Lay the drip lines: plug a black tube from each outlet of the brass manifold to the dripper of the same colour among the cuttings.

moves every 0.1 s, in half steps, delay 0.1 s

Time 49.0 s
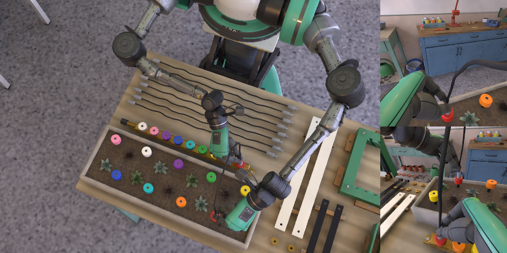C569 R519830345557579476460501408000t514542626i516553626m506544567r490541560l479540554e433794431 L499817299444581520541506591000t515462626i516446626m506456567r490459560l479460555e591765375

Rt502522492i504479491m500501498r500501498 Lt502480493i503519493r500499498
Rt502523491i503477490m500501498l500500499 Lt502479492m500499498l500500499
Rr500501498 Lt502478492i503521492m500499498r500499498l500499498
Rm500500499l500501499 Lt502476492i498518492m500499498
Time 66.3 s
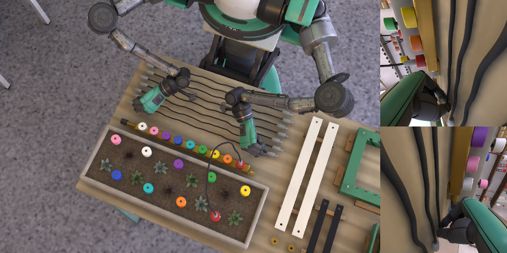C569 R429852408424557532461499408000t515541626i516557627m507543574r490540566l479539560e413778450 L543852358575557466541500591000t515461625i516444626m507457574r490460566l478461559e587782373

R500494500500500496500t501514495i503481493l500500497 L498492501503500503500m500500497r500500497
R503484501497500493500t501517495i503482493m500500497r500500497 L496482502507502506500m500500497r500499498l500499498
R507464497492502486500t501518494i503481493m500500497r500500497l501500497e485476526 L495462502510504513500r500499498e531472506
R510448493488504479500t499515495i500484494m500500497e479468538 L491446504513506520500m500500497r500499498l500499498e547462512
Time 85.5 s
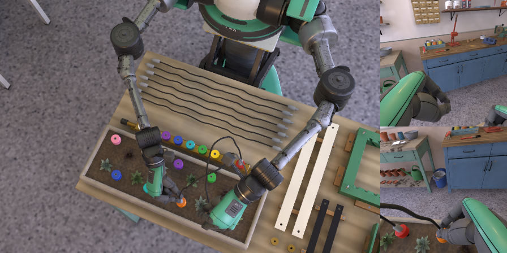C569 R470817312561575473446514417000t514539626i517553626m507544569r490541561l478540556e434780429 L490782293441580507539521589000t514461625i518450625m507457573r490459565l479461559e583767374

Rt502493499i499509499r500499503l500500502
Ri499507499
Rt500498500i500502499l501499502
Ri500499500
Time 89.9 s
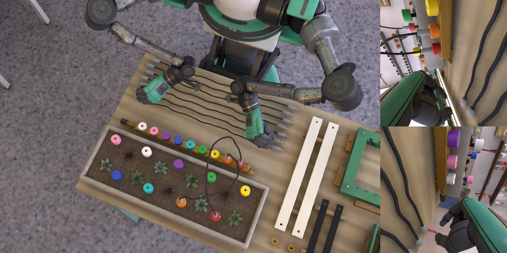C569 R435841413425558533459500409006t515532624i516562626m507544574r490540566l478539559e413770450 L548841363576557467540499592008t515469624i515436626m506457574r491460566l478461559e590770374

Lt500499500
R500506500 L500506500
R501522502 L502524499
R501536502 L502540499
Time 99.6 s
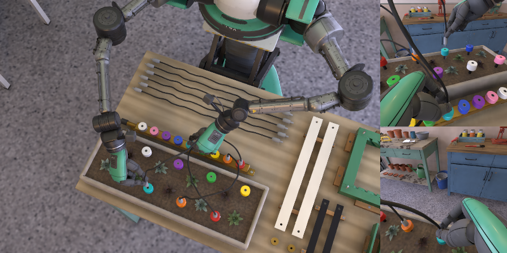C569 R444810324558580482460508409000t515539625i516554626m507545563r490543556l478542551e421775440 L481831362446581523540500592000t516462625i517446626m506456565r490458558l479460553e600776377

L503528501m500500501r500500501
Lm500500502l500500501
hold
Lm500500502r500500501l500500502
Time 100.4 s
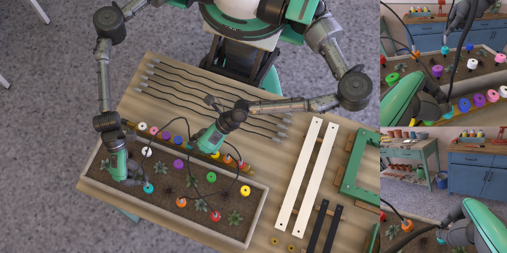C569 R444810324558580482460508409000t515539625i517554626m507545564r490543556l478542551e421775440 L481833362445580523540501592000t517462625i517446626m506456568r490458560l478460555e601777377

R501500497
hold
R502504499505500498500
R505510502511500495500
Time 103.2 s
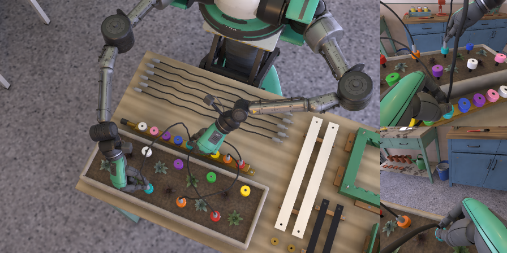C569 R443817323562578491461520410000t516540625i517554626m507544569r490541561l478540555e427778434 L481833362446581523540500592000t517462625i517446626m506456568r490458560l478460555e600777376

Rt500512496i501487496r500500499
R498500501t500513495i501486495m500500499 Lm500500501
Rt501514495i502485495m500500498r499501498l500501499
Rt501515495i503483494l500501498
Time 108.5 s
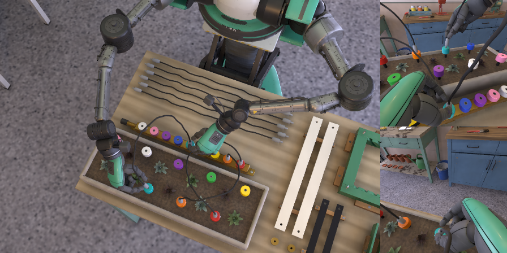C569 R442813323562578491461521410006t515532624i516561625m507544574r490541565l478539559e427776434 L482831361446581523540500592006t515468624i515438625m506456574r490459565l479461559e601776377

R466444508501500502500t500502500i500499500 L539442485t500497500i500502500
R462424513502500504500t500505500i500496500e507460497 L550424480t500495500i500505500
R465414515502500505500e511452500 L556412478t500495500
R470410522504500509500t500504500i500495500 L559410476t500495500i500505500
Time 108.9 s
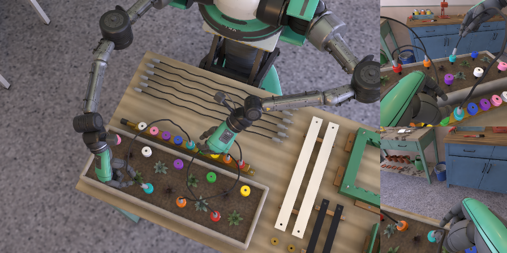C569 R435800325560579492461521410002t515535624i516559625m507544574r490540566l478539559e427771434 L491818357446581523540500592001t515465625i516441626m506457574r490460566l479461560e609771381

R476412530505498511500t500504500i501495500 L559410476t500495500i500505500
R480428539503498516500t500504500i501495500 L558414479499500498500t500495500i501505500
R484450549503500521500t500504500i501495500 L557422486496500495500t500495500i501506499e534484533
R490476566502500525500t499504500i500495499 L552438503490500491500t500494500i501506499
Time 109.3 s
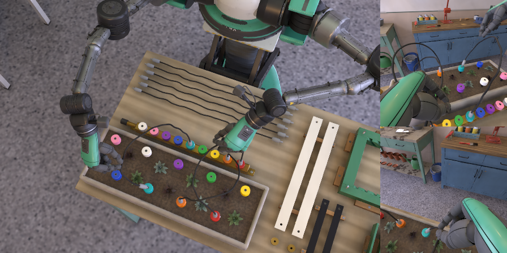C569 R430783332552585494459518411000t515539624i517554626m507544574r490540566l478539559e427761437 L504799352446581523539501592000t515460625i516446626m506457574r490460566l479461560e620768388

R494496581502500530500t500505500i501494499e440474586 L546456521485498487500
R498508590501500532500t500506500e444478590 L543474538479498483500t501494499i501506498
R504516592502500534500t501507497i501494498m500500499e456482587 L542490551473498479500t501493498i501507498
R505516594502500534500t500505498i500495499m500500498r500501498l501500498e464488582 L538504551473498475500t501486495i502513495m500500498r500500498l500500498
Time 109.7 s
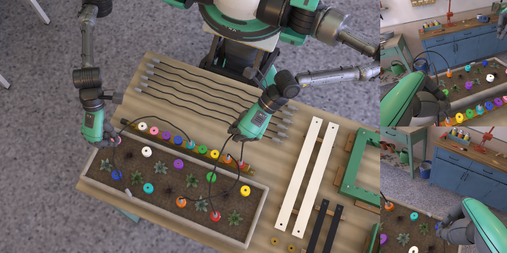C569 R428783350531595494455509411000t515541626i517552626m507544574r490540566l478539559e415756454 L515791358455589511539509592000t515458626i517447626m506457574r490460566l479461560e627766395

R504518594502500534500m500500497e471494574 L535514544476498471500t502480493i503519493m500500497r500500497
R504518592502500534500t501506498i501493498m500500497r500500497l500500498e478494573 L531524530482498469500t502479492i504521491m500500497l501500497
R504520592504500533500t501505498i501496499r500500498l500500498e482500567 L526534519485498465500t502488496i502511496m500500497r500500497
R503518591505498535500t501504498i501497499l500500499 L521540508488498464500t501501499i500501500m500500497l500499498
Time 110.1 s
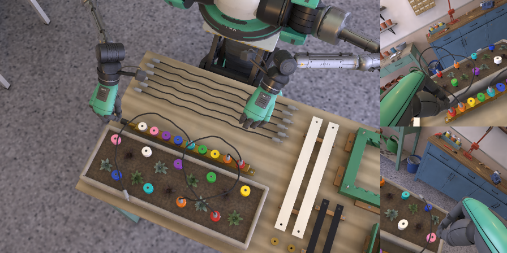C569 R428787370505600495453498412000t515540625i517551625m507544571r490540563l479539557e408754472 L523795365475597495540515590000t514457625i517448626m506456571r490460563l479461557e630766398

R503518591505498535500t501505498 L516544497490496463500t501501499m501500500r499499500l500499500
R504524588506500534500 L513546494490496463500t500498498i500503499m500500502r499500502l500500501
R505530581507500532500t500504499i500499500 L511546495490498463500t501496498i501504499r500500502
R508540568511500530500i500501500m500500501r500500501l500500501 L514546496488498464500t501494498i501504499m500500501r500499500
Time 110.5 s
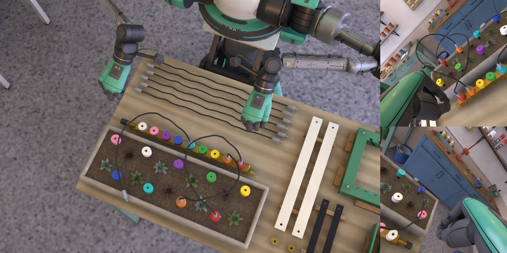C569 R427792390480598497455488411000t515539625i517550625m507544571r490540563l479539556e404757485 L528805365503599486542511590000t514460625i517449626m506457571r490460563l479460557e624762393

R510550557516500530500i500500499m500500502r500500502l500500502 L514546498488496464500m500500499r500499499l500500499
R511562545520500530500t500506498i500498499m500500501r500500501l501500501e503492483 L516548502488496464500m500500498r500499498
R514568537523500527500t500504499i500501500 L517548503491498465500
R515570535523502527500t500501499i499504501 L518550507491498465500t501498499i500500499m500500499r500501500
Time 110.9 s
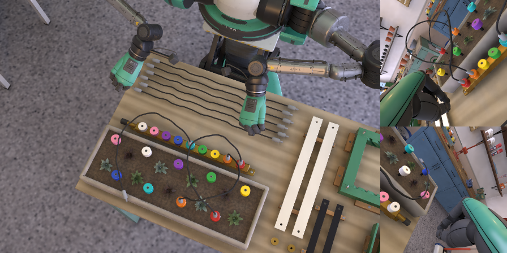C569 R429804402459591508458488410000t514539625i517550625m507544572r490540564l479539558e404759487 L532815364530593479542507590000t514459624i518449626m506456570r490459562l479461556e614759386

R516572537523502527500t500496499i499509501m500500502r500500501l500500501 L522548510488496464500t500505499i499494500m500500503r500500502l500500502e440488472
R515572535520500526500t500492499i498512500r500500502l500500502 L526548515488496464500t500510499i499488500m500500505r500501503l501501502e434492474
R515570533520500526500i499511500 L529548516488498464500r500501503l501501502e435500476
R515572535521500528500 L534552518488498464500i498492499r500500502l500500502e435508476
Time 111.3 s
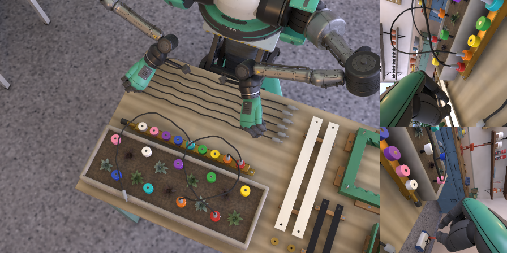C569 R431819410442578522459494409002t514534624i516558626m507543574r490540565l479539559e406758476 L538825366554580472541504591001t514466624i517443626m506457573r490460564l479461558e601757381

R515574535520500526500 L539554520489498465500e442514478
R513570534517500523500i499501500 L537554519492498471500t501500501r500500501
R508564529513500519500t501500500 L533554516493498475500
R505546517506500513500 L522542510495498483500
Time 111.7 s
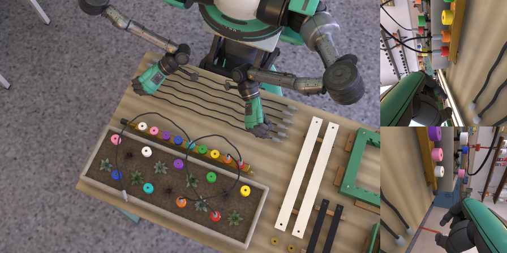C569 R433834418428562532459499409007t514531624i515562626m507544574r490540566l479539560e410761459 L547836370571562468541500591008t515469624i515437626m506456574r490460566l478461560e589761376

R505532511503500507500t500501500e513516470 L511530506496498491500t500499500
R502516505e509504485 L503514503498500496500
R501504502 L501504502
hold
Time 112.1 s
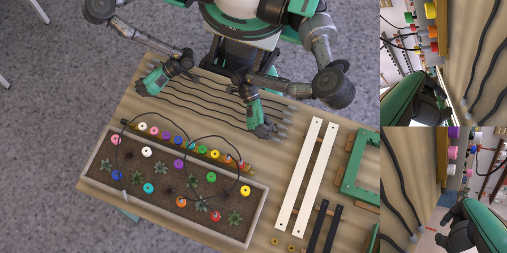C569 R434840420425558533459499409006t515532624i515563626m507544574r490540566l479539560e413765452 L549841371575557467540500592007t515469624i515437626m506456574r490460566l478461560e582764374

hold
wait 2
Lt500499500
R501498502
hold
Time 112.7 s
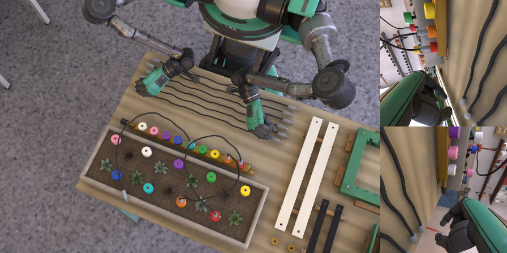C569 R434840420425558533459499409006t515532624i515563626m507544574r490540566l479539560e413765452 L549841371575557467540500592006t515468624i515437626m506456574r490460566l478461560e583765374

hold
R500520500501500502500 L499516498500498500500
R500540500 L499534498
R500546500 L497542499
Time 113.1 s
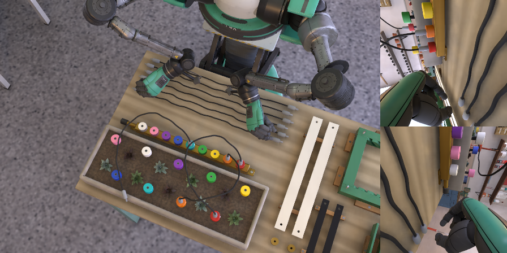C569 R434843420425557533459499409006t515532624i515563626m507544574r490540566l479539560e414766451 L549844371576557468539500592006t515468624i515437626m506456574r490460566l478461560e582766374

R499542498 L497538499
R500534500 L500530500500498500500
R501524502t500501501i500498500 L501522502t500498500i500502500
R502512504t500503500i500496500e505502491 L501512502t500495500i500504500
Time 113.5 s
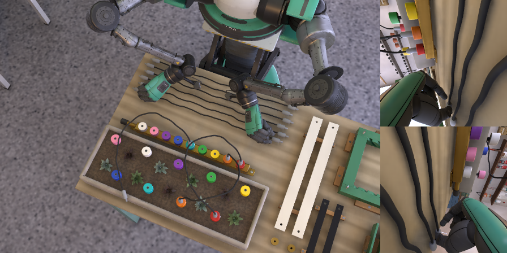C569 R434851420425557533459500409006t515532624i515562626m507544574r490540566l479539560e415772447 L549851371576556468539500592006t515468624i515437626m506456574r490460566l478461560e579771373

Rt500504500i500495500
R502500504502500499500t501505500i501494500 Lt500495500i501505500
Ri501492499 Lt500496500i501506500
Rt500504500i501491499 Lt500496500i501507500
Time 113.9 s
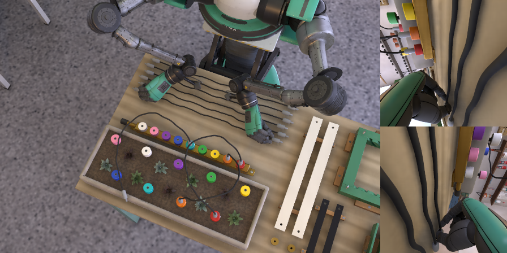C569 R434852420425557533459499409001t515536624i515560627m507544574r490540566l479539560e416772446 L549852371576556468539500592000t515462624i515440626m506456574r490460566l478461560e578773372

Rt500504500i501491499 Lt500495500i501508499
Rt500504500 Lt500495500
Rt500504499i501490497 Lt500496499i501509498
Rt500509497i502487496m500500498r500500498l500500498 Lt500492497i502514496m500500499r500500499l501500499
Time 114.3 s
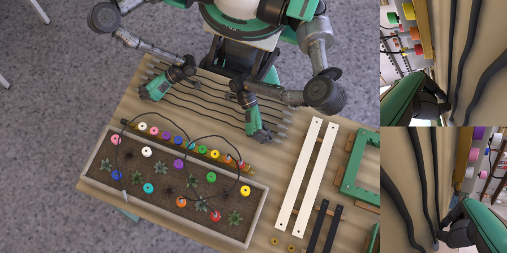C569 R434852420425557533459500409000t515538625i516556627m507544574r490540566l479539560e416772446 L549852371576556468539500592000t515459625i516442627m506456574r490460566l478461560e578773372

Rt501509497i502487496m500500497r500500497 Lt501491497i503515496m500500497r500500497l501500497
R500494500498500496500m500500497r500500497l500500497 L499494503503502503500i502513496e503486501
R504482498497500493500m500500497r500500497 L497482503506502508500m500500497r500500497
R507462497494500485500r500501498 L493462503510504513500m500500497r500499498l500499498
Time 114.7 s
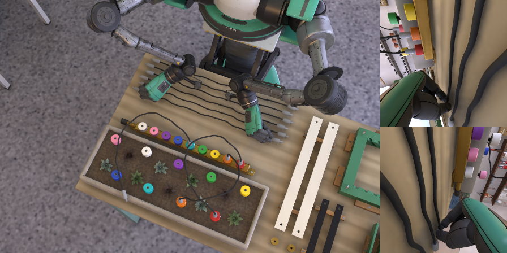C569 R434851420426559533459500409000t515538625i516553626m507544571r490540563l478539557e415772447 L549851371575558468540499592000t515460625i516444627m506456572r490460563l479461557e578772373

R510448493490500478500m500500498r500501498l501501498 L487446501514506518500m500500497r500499498
R507442482490500472500m500500497r500501498 L478436494519506524500m500500497r500499498l500499498
R502440471490502467500r500501498l500501498e470464575 L470430487523504527500m500500497r500500497l500499498
R495444469492502466500 L473430484525506526500r499499497
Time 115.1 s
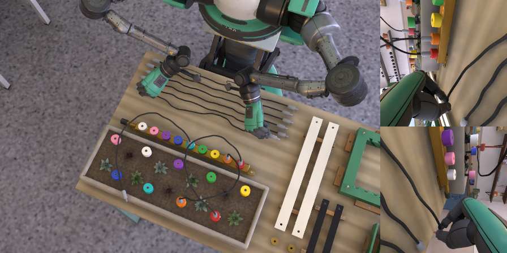C569 R436841417438573528459501409000t515538625i516553626m507544567r490541560l479540555e410766458 L544840371564572474543495590000t515460625i516444627m506456568r490459561l479460555e591764376

R491450475492502466500 L480432485525506526500m500499498l500500498
R489454485492502466500 L489434494527504525500l500500499e581490541
R488454492492502466500m500500501l501500501 L496434500527504525500e574496544
R488454497492502466500r500499501 L492434497527506525500
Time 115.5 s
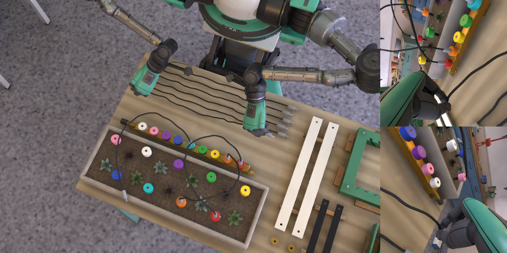C569 R435830412459588524459506409000t515538625i516553626m507544567r490542559l478541554e404763476 L540826369547587487549486586000t515460625i516444627m506455565r490458558l478459553e609759384

R490456498492502466500m500500502 L487438490526506524500
R489456490494502467500 L483438486526504524500
R486458482494504467500 L479440483527504525500
R483460477494506466500 L476444480527502525500
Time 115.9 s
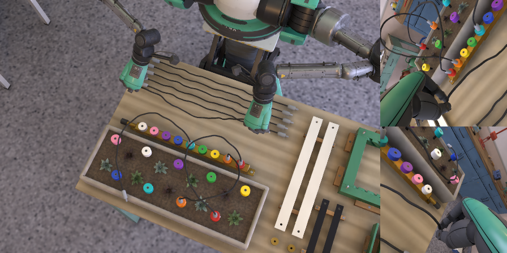C569 R434821410482596520460511409000t515538625i516553626m507544569r490541560l479541555e402766492 L536813368530595504555480581000t515460625i516444627m506455565r490458558l478459553e620761390

R482462473494506466500 L473448479527502525500
R477462468494506467500l500499501 L470452476528502525500
R475464467494506467500 L467454475528500525500e489490494
R475466467494506467500 L465456474527500525500
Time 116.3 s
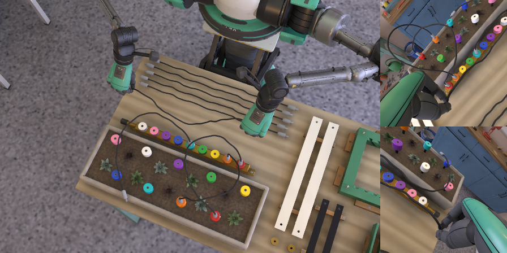C569 R431813404508598515459517410000t515538625i516553626m507544569r490541561l479540555e402768497 L529802363512596523561474575000t515460625i516444627m506455565r490458558l478459553e621761391

R477466467494506467500 L465456474527500525500
R478466466492506466500e501494497 L467456475527500525500
R480466465493508468500e501490493 L465458476527500525500
R486470463493508470500 L456468480523500523500
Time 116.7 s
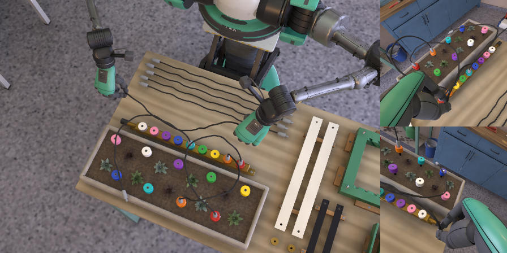C569 R426805396533594509461523411000t515538625i516553626m507544569r490541561l479540556e402768496 L521792359494590542566472570000t515460625i516444627m506455565r490458558l478459553e617759388

R498478455493506475500 L443478484520502520500
R512486449491504480500 L426490491513502519500
R528492444489502485500 L411502498507500516500e450492476
R540498441489504490500 L403512503506498515500t500491497
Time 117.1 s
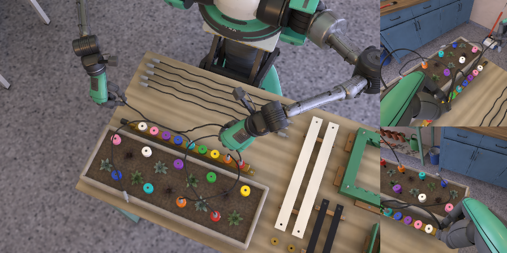C569 R428800386549587503462525411000t515538625i516553626m507544569r490541561l479540556e402766491 L506788356482583554571473565000t516460625i516444627m506455565r490458558l478459553e608759383

R543500439490504491500 L399516505504498514500
R545502439490504491500 L398520506502498514500m500501501r500500501l501500501
R542500438490504491500 L397520504502498514500m500501502e432504480
R540504443488502492500 L404526505499500513500r500500502l501501501
